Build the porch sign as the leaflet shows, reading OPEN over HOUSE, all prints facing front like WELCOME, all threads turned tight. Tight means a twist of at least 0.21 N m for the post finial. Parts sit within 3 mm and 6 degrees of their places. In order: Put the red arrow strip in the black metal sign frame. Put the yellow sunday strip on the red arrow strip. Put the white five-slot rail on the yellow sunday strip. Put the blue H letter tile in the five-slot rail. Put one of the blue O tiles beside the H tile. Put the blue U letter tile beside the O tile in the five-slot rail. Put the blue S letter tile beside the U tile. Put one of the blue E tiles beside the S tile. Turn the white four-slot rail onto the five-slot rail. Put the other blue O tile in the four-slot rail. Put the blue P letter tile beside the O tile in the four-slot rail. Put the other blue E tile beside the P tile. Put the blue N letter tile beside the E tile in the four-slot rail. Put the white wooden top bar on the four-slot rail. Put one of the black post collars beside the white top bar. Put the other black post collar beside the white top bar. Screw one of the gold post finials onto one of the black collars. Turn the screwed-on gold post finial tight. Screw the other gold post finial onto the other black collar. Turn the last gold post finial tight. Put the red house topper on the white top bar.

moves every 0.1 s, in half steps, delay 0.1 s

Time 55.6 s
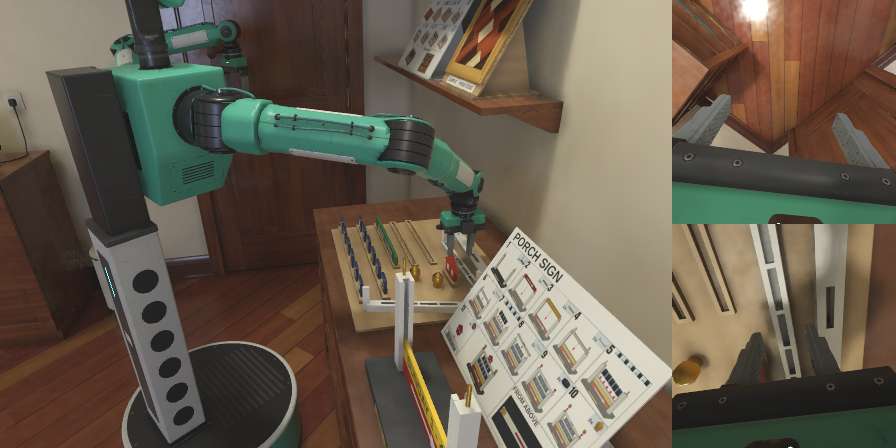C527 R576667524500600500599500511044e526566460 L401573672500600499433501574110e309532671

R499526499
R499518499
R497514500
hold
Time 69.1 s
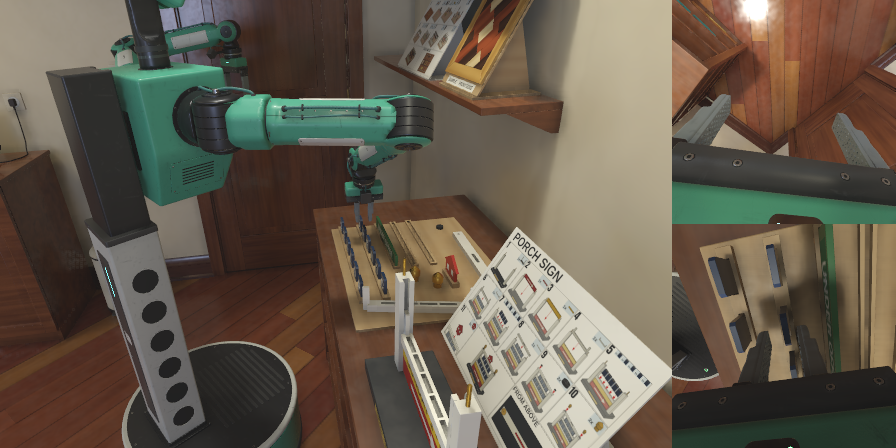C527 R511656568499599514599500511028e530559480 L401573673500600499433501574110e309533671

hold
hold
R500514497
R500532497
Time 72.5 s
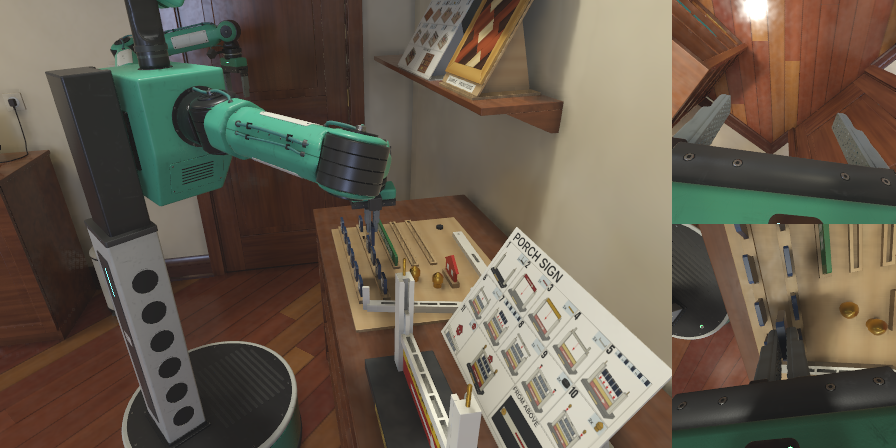C527 R514636509499599514599500511007e496558413 L401573672500600499433501574110e309533671

R537476394
R540478394
R540478394e426520465
R540480394500498500500e434518473
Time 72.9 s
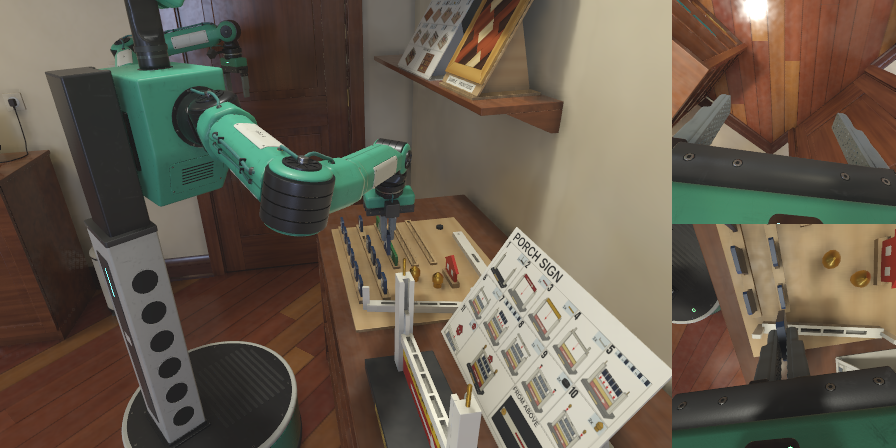C527 R522631486499599514599500511007e475564399 L401573672500600499433501574110e309533671

R538480396e444516480
R540482394e456510486
R540482394e466504490
R538484393e472504492
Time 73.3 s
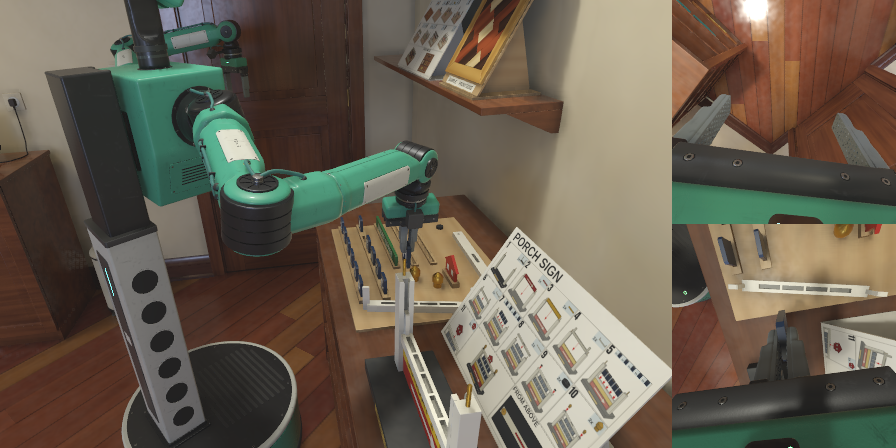C527 R530627464498599515599500512007e462568394 L401573672500600499433501574110e309533672

R535486393e477506495
R531490392e477506495
R527492390e480500495
R518496391e480500495
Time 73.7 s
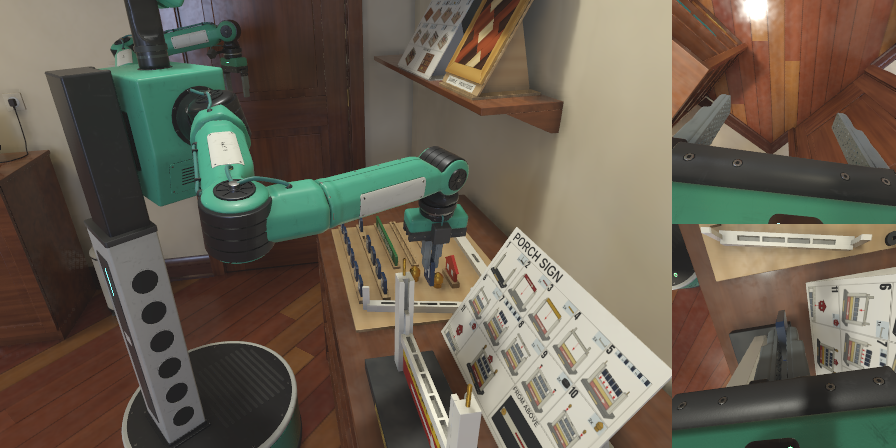C527 R538624441498599515599500512007e456569393 L401573672500600499433500574110e309533672

R507500391e477502495
R485506403e467506494
R465512423e453502491
R441520446e435506490
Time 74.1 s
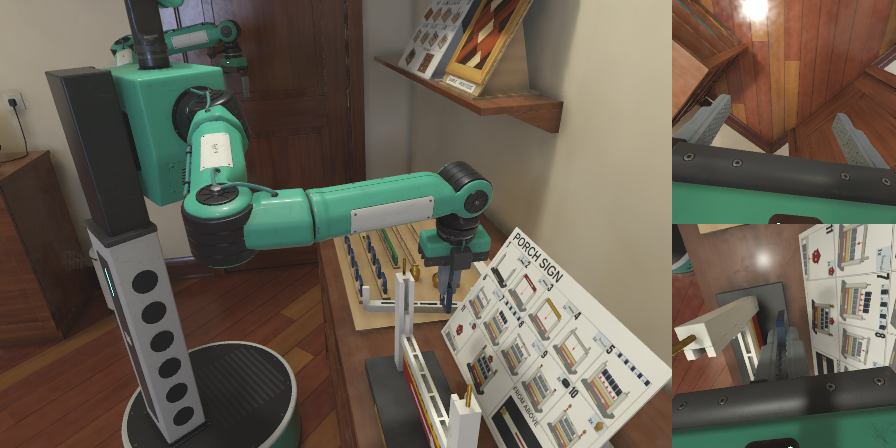C527 R540624419498599515599500512007e450570391 L401573672500600499433500574110e309533672

R428524468e428506492
R432524488e438508496
R446522499e452508498
R469526501e475510501
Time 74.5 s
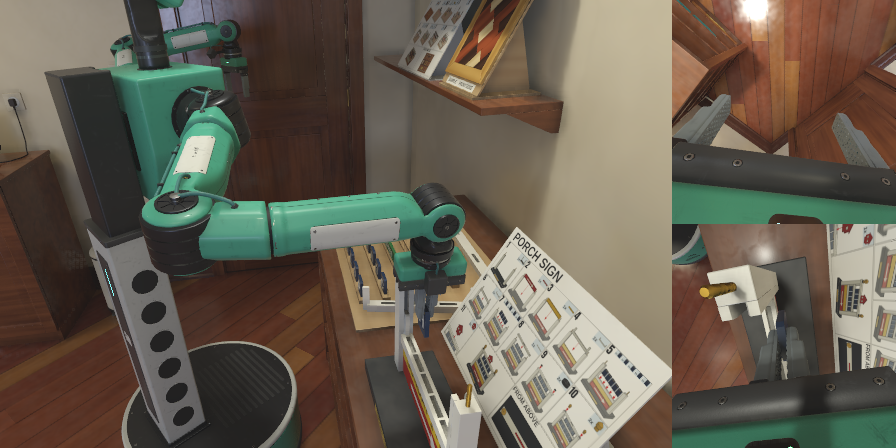C527 R527629411498599514599500512007e436571390 L401573672500600499433500574110e309533672

R489528500
R497518500
hold
hold
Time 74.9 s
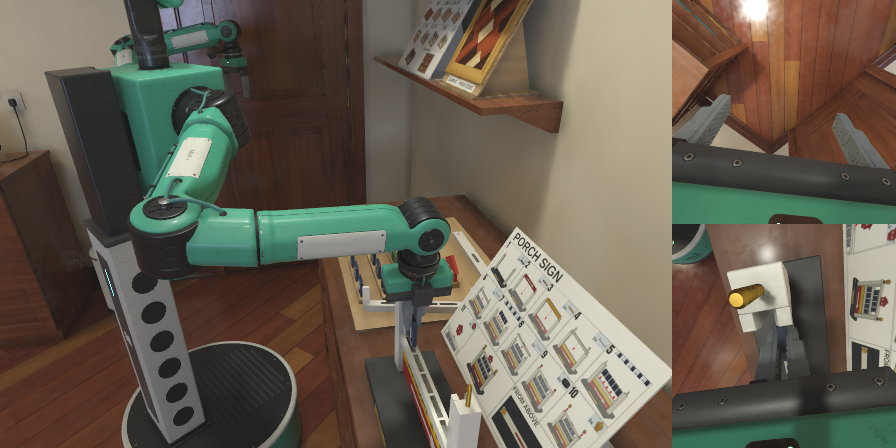C527 R523635411498599514599500512007e433572390 L401573672500600499433500574110e310533672

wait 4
R497498500
hold
hold
hold
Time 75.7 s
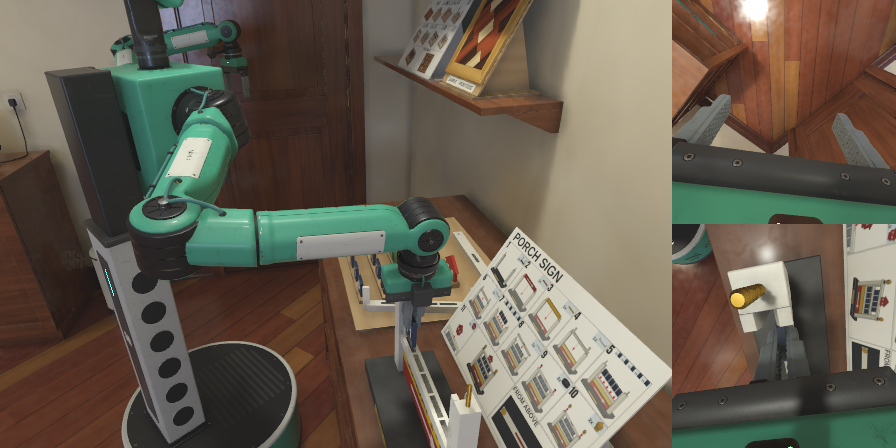C527 R523635411498599514599500512007e433572390 L401573672500600499433500574110e309533672

R497500503
R497500509
R497502509503500500500
R497504509
R497506506
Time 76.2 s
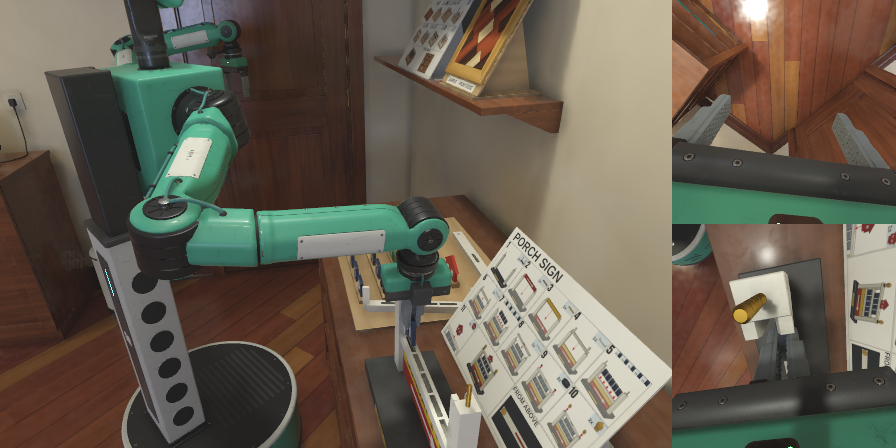C527 R523635413498599514599500512007e433573390 L401573672500600499433500574110e309533672

R497508506
R497496503
hold
hold
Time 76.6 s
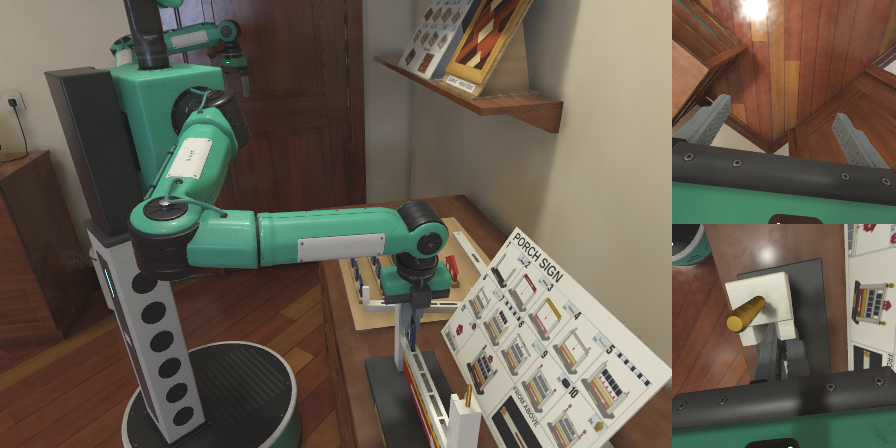C527 R523636413498599514599500511007e433572390 L401573672500600499433500574110e310533672

R497496503
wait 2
R497496506
R497494509
R496494510
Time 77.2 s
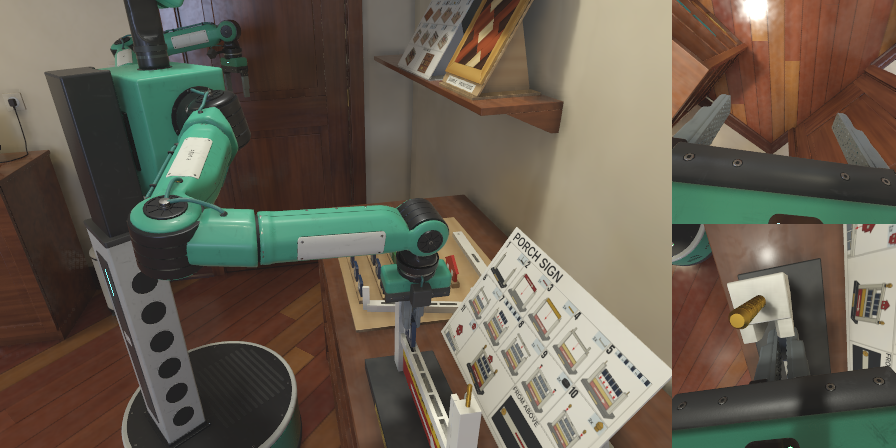C527 R523636413498599514599500511007e433572390 L401573672500600499433500574110e310533672

R496494513500498500500
R496496516
R497496500503500500500
R497496500
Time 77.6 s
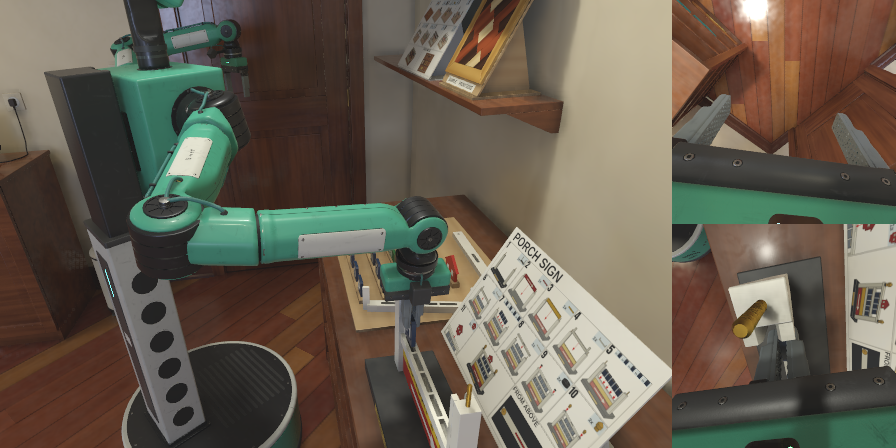C527 R523635413498599512599500512007e433571389 L401573672500600499433500574110e310533672

hold
hold
hold
hold
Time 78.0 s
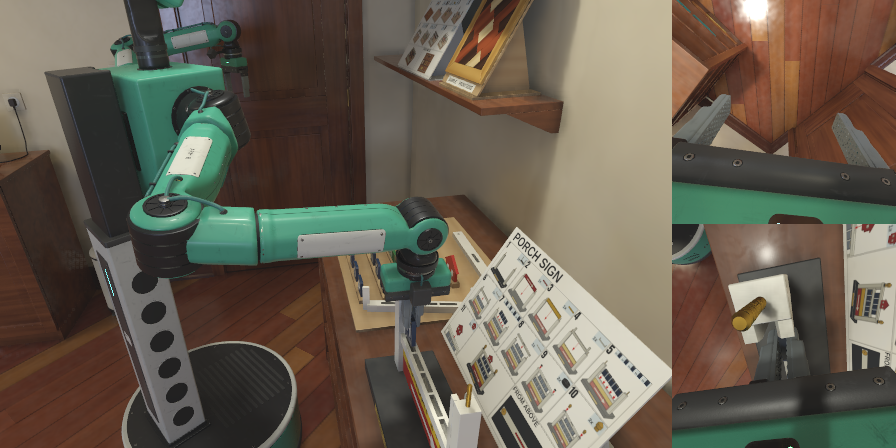C527 R523635413498599513599500511007e433572390 L401573672500600499433500574110e309533672

R499496504
R497494506500500500500
R497494509499500499500
R496496510497498500500
R496496513497498500500
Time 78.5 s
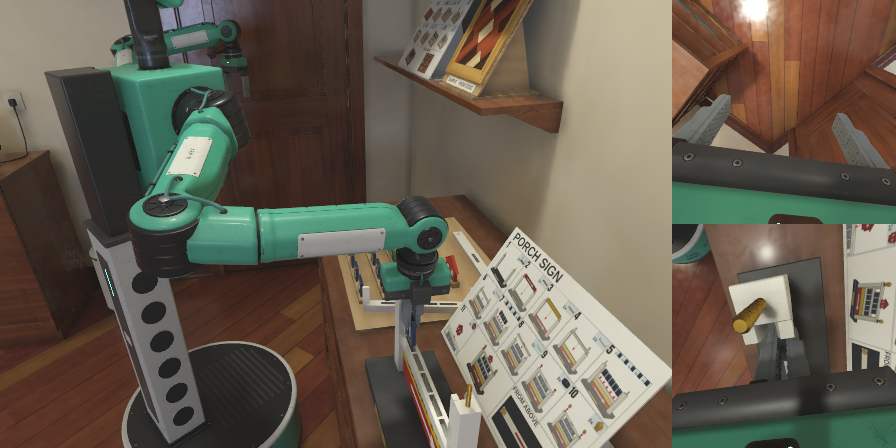C527 R523635413499599512599500511007e433571389 L401573672500600499433500574110e310533672

R497496503500500500500
hold
hold
hold
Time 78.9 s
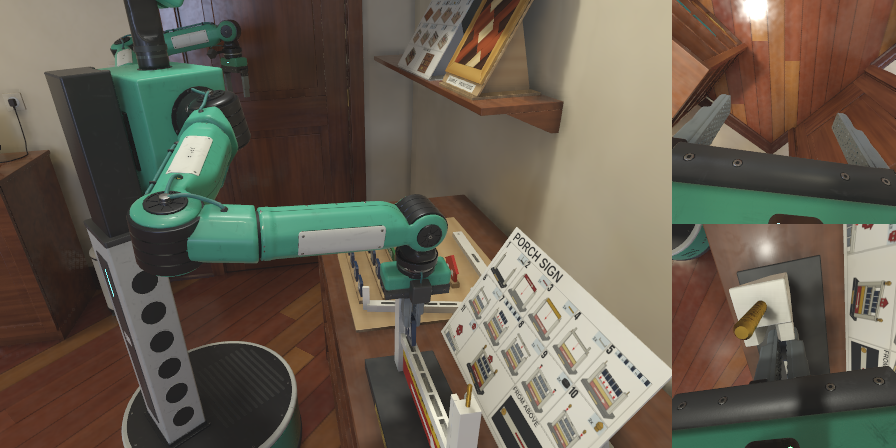C527 R523635413499599511599500511007e433570389 L401573672500600499433500574110e310533672

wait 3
R499496501
R499496499
R498496496499500499500
R498496493496500499500
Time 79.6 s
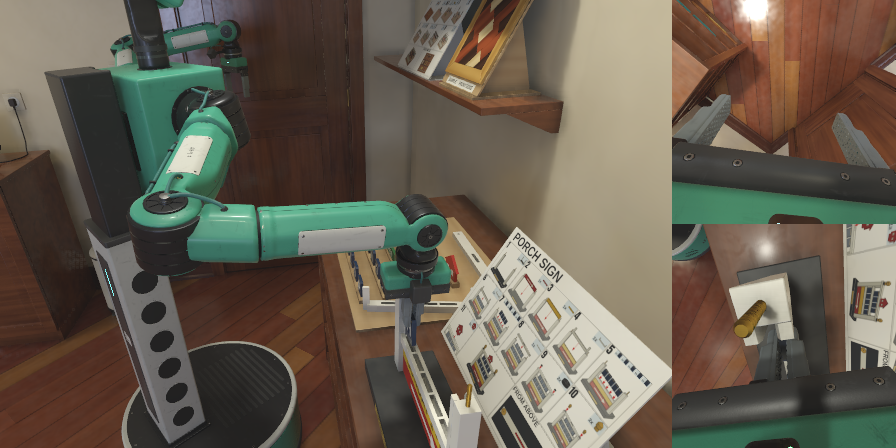C527 R523635413499599511599500511007e433570389 L401573672500600499433500574110e310533672

R498498490
R498498490497500500500
R498502493497500500500
R498504496
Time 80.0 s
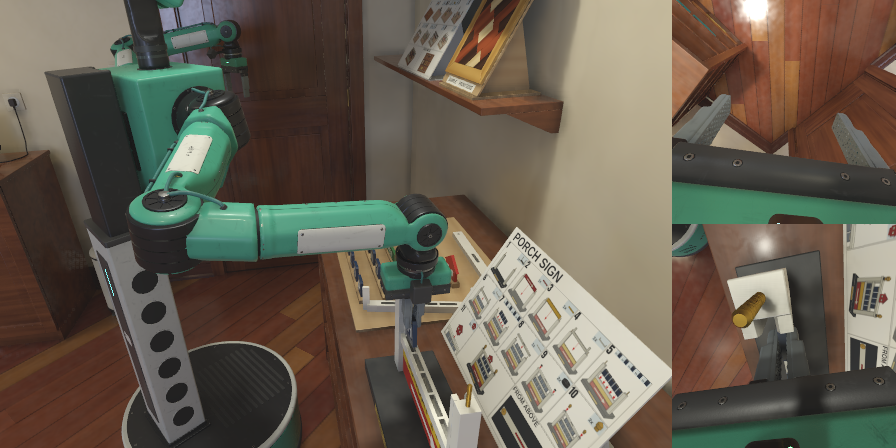C527 R523634411499600509599500511007e433570389 L401573672500600499433500574110e309533672

R500506497
R499508499
R499508499
R499508499
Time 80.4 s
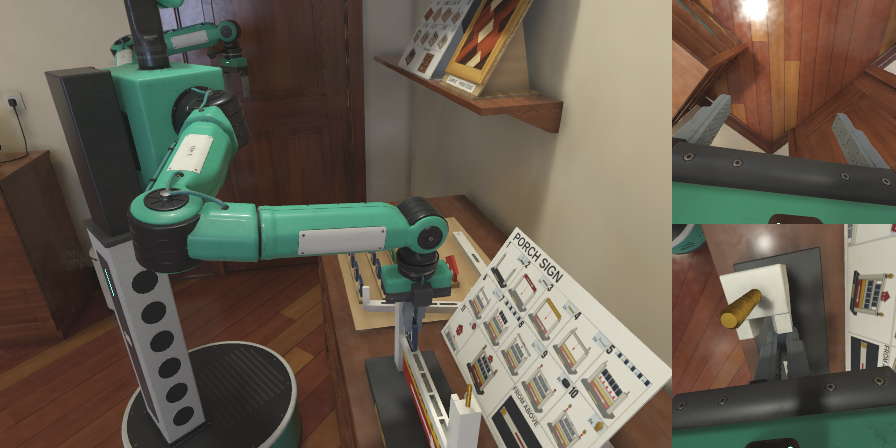C527 R523636411499600508599500512007e434570389 L401573672500600499433500574110e309533672

R499508499
R499498499
hold
hold
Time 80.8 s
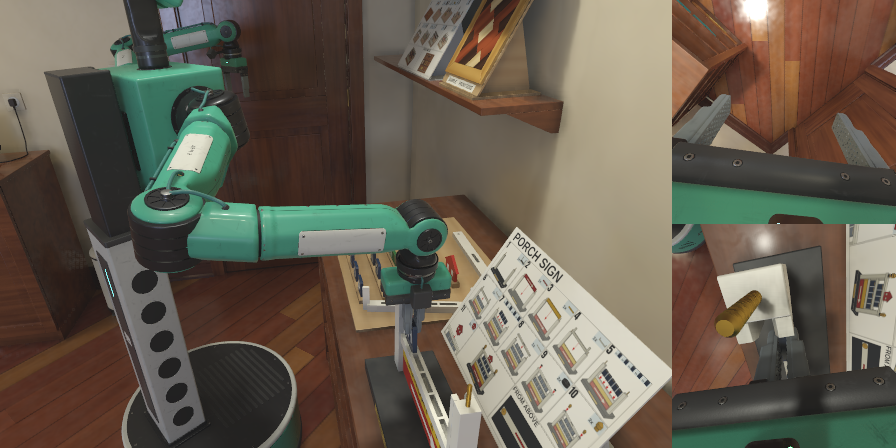C527 R523637411499600508599500512007e434569389 L401574673500600499433501574110e310533672

hold
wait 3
R499498499
R498496496499500499500
R498496493
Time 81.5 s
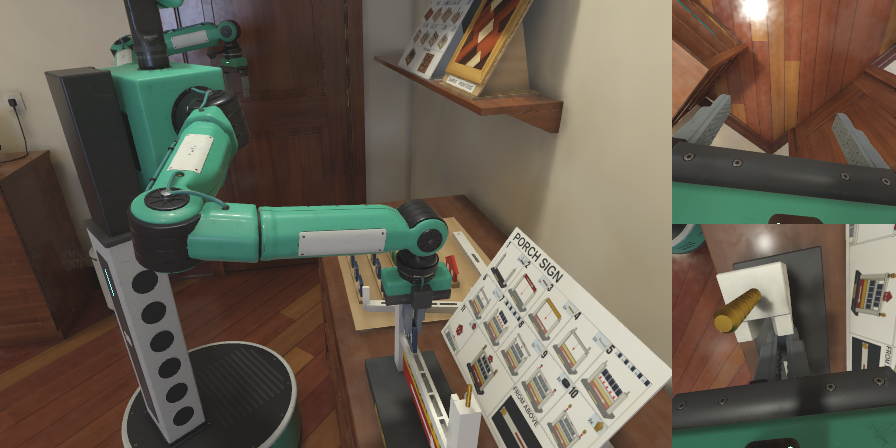C527 R523637410499600508599500512007e434569389 L401573672500600499433500574110e310533672

R500498492
R500500492
R498498490
R498498490
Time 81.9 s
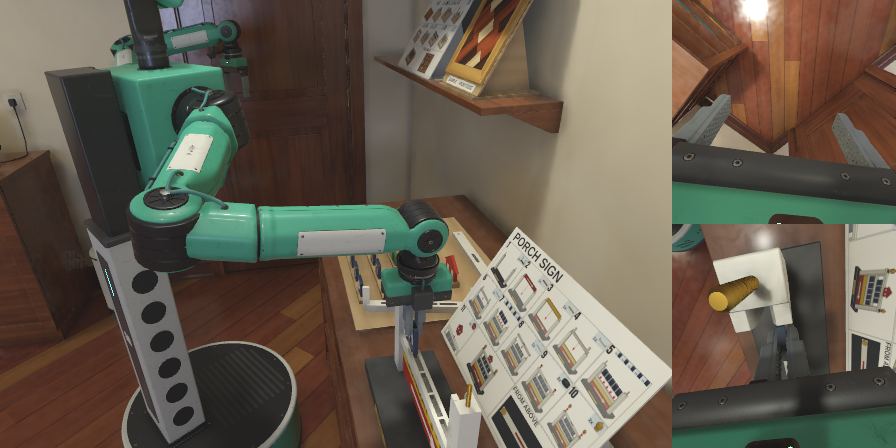C527 R523636409499600508599500512007e433569389 L401573672500600499433500574110e309533672

R498500490
R498500493
R498500493
R498504493
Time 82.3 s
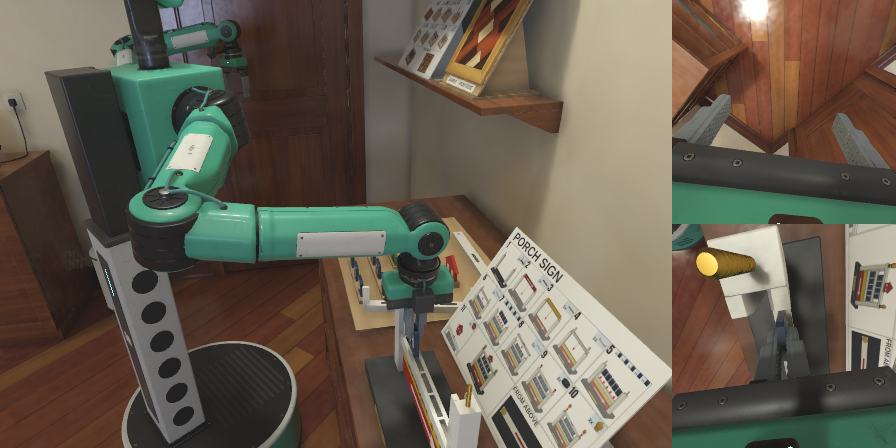C527 R523637407499600508599500512007e433569389 L401573672500600499433500574110e309533672

R498506496
R499510499
R499498499
hold
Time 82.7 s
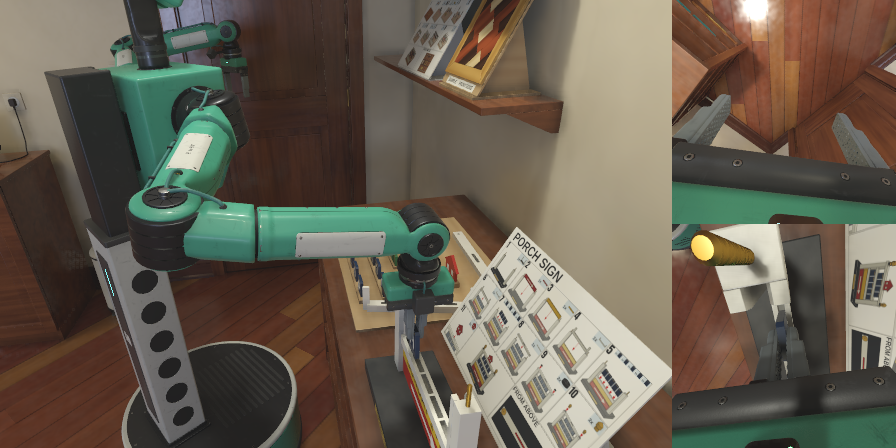C527 R524637407500600507599500511007e433569389 L401573673500600499433501574110e309533672

hold
hold
hold
hold
hold
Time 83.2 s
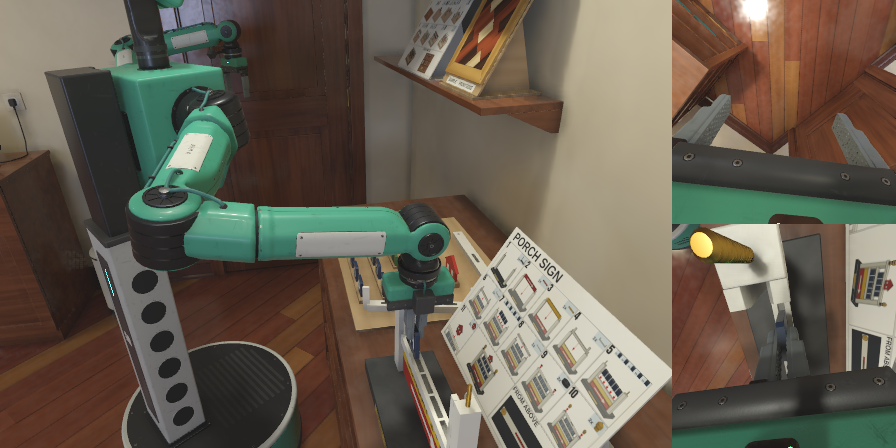C527 R523637406499600507599500512007e433568389 L401573672500600499433500574110e310533672

R497498503
R497498506503500500500
R496498507504500501500
R497498509504500501500
R497498509
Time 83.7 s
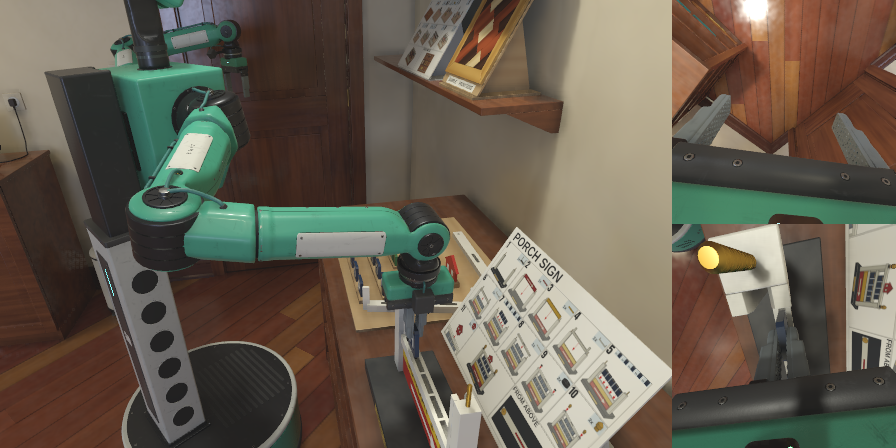C527 R523637407499600509599500512007e433569389 L401573672500600499433500574110e309533672

R497498509503500500500
R497498509506500500500
R499498507
R497500506503500500500
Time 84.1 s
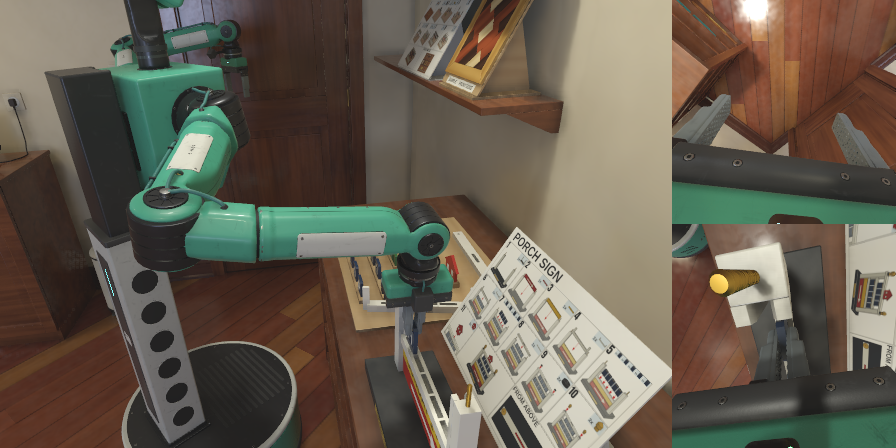C527 R523636409499599512599500512007e433569389 L401573672500600499433500574110e309533672

R497500506503500500500
R497504503
R499506501
R497506500
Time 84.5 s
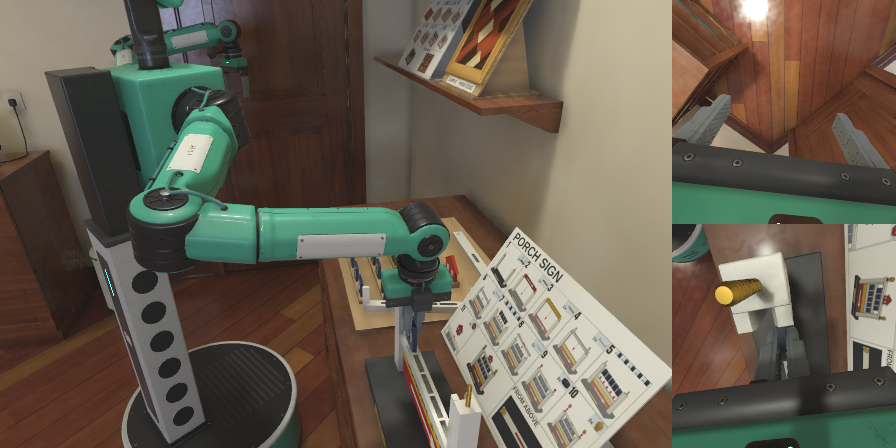C527 R523637411498599513599500512007e433569389 L401573672500600499433500574110e309533672

R497506500
R499508499
hold
R497502500
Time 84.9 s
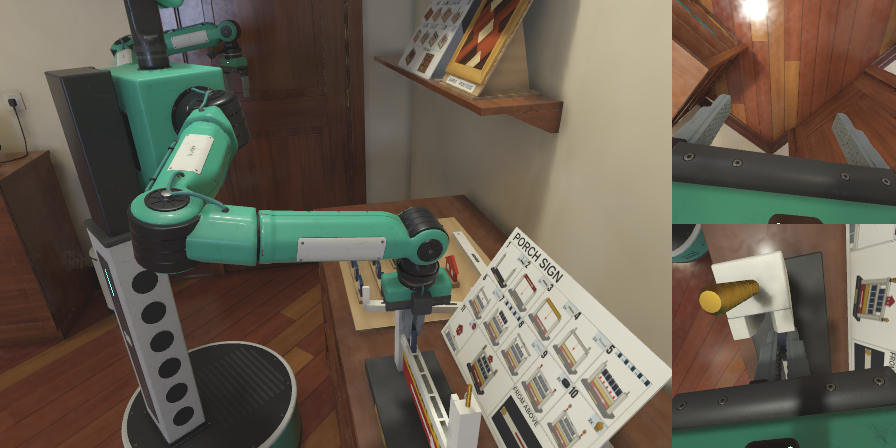C527 R523639411499599513599500512007e434570389 L401573672500600499433500574110e309533672

hold
hold
hold
R499498499500500500515
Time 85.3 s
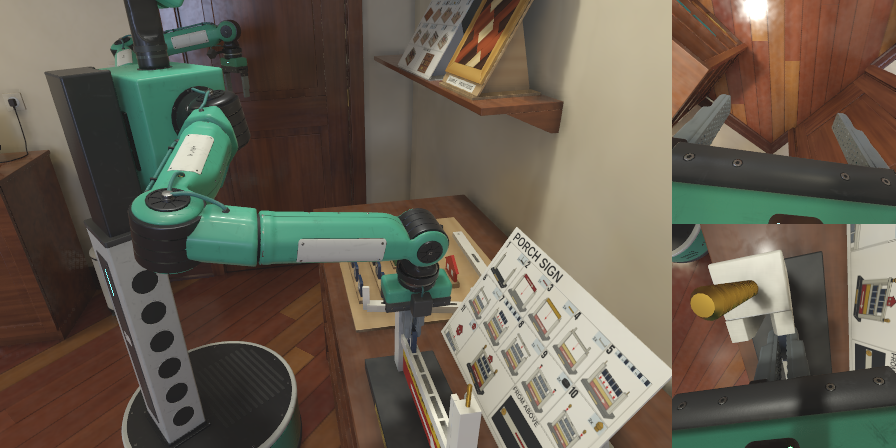C527 R523639411499599513599500512007e434570389 L401573672500600499433500574110e309533672

hold
hold
hold
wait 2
R497480500e497502500
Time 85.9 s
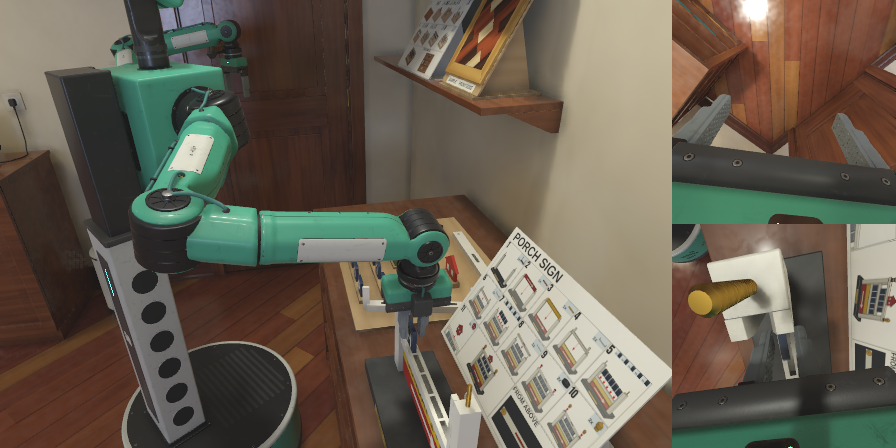C527 R523639411498599513599500512022e434570389 L401573672500600499433500574110e309533672

R497462500e497498500
R489454497e487492499
R476454494e472488498
R453452491e449488498
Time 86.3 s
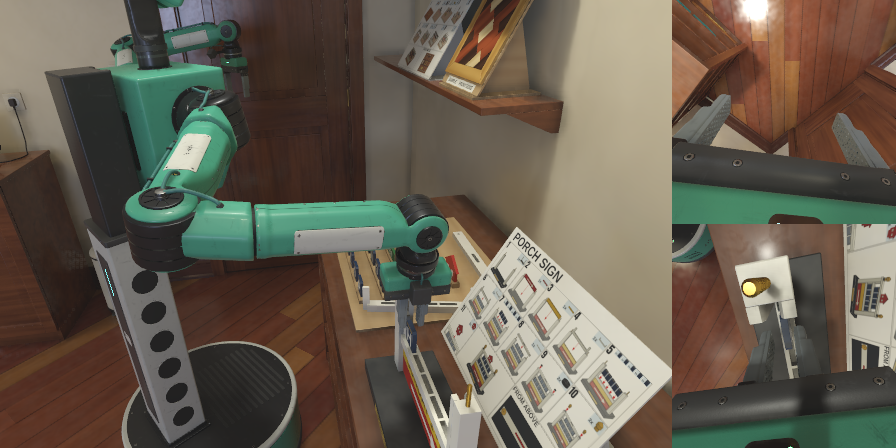C527 R522632410499599513599500512022e432569389 L401573672500600499433500574110e309533672

R433452497500500500506e435488502
R424462516e429492505
R427478536e438494507
R438500562e452500507
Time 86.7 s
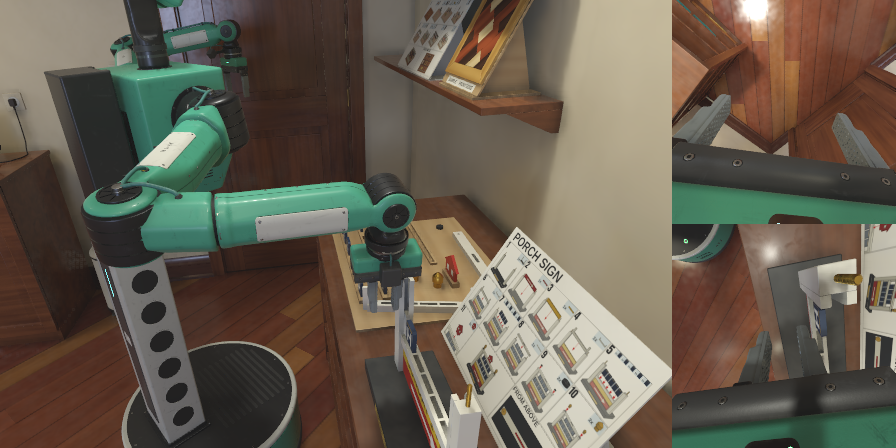C527 R508624412499599513599500512028e420567389 L401573672500600499433500574110e309533672

R451516583e470506505
R469530597e499510501
R484536601e525490494
R497538605e555472489
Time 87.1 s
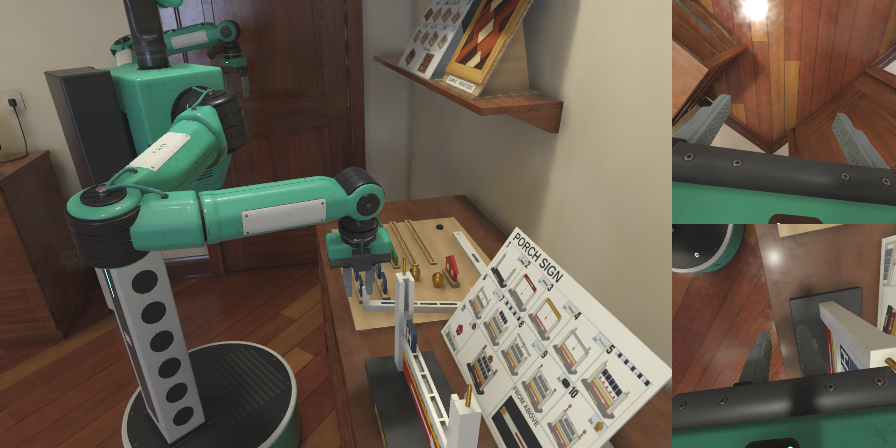C527 R500628430499599513599500512028e413568390 L401573673500600499433501574110e310533672

R506540605e575488491
R514542604e588512495
R520542601e600522502
R525540601e616516508
